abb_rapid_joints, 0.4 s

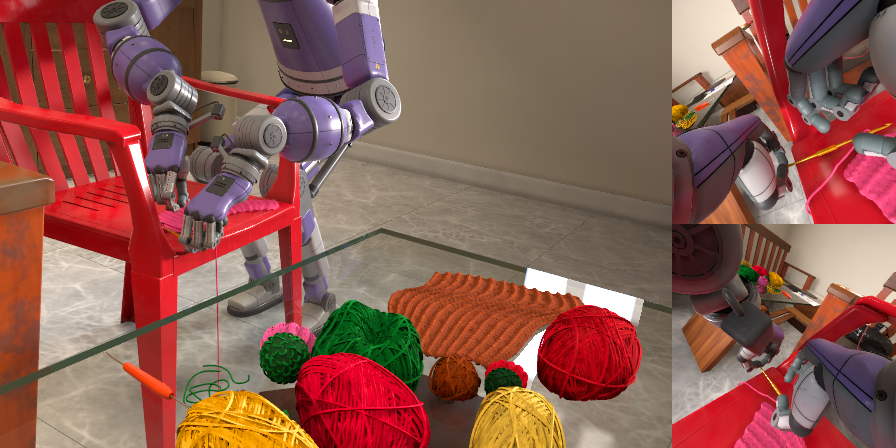R joints 101 0 -95 68 -153 42 -114, 574 190 462, -1 19 -98, 87 48 8, 10, tips 17 29 106, 17 65 108, 7 43 74, -10 40 66. L joints 53 28 -14 86 21 -51 22, 601 270 414, 4 -9 -100, -99 -11 -3, 0, tips 17 -39 106, 20 -50 108, 6 -44 66, -10 -42 58. Torso joints 143. Camera 1400 1040 836, -80 -51 -31, -56 83 8
T_ROB_R: MoveAbsJ [100.6,0.3,-95.0,68.0,-152.7,41.5,-113.6], vmax, fine, tool0;
T_ROB_R: g_MoveTo 10.2;
T_ROB_R: Set_thumb [17.3,29.1,106.1];
T_ROB_R: Set_index [17.4,65.4,107.6];
T_ROB_R: Set_middle [6.6,43.3,73.8];
T_ROB_R: Set_ring [-9.9,40.2,66.4];
T_ROB_L: MoveAbsJ [52.7,27.6,-14.4,85.9,20.6,-50.8,21.8], vmax, fine, tool0;
T_ROB_L: g_MoveTo 0.0;
T_ROB_L: Set_thumb [16.8,-38.9,105.8];
T_ROB_L: Set_index [20.2,-50.0,107.8];
T_ROB_L: Set_middle [6.3,-44.2,65.5];
T_ROB_L: Set_ring [-9.7,-42.0,58.2];
Set_torso [143.3];

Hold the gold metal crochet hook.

T_ROB_R: g_MoveTo 10.5;
T_ROB_R: Set_thumb [17.0,28.8,106.8];
T_ROB_R: Set_index [17.2,65.3,107.6];
T_ROB_R: Set_middle [6.6,43.5,73.7];
T_ROB_R: Set_ring [-9.9,39.8,66.6];
T_ROB_L: MoveAbsJ [52.7,27.5,-14.4,85.8,20.5,-50.7,21.8], vmax, fine, tool0;
T_ROB_L: g_MoveTo 0.1;
T_ROB_L: Set_thumb [19.1,-42.1,104.7];
T_ROB_L: Set_index [20.4,-46.7,105.5];
T_ROB_L: Set_middle [6.3,-44.2,65.6];
